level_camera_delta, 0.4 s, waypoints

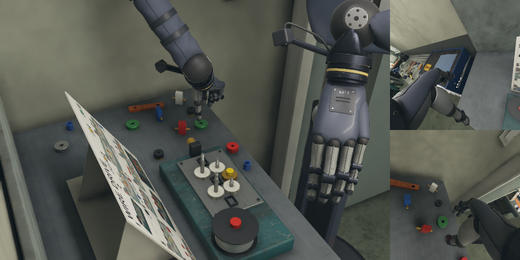R 25 781 1083, 0 100 -1, 32 1 95, 55, tips 15 11 125, 24 82 125, 6 82 126, -10 40 66, -21 39 59. L 194 500 540, 0 100 0, 26 0 97, 96, tips 15 12 123, 21 -106 124, 4 -106 125, -13 -107 122, -28 -104 102. Camera 1739, 0 62 78, 100 0 0

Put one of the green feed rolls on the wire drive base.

R496529517500501500499t500500500r500500500l500500499 L500500499
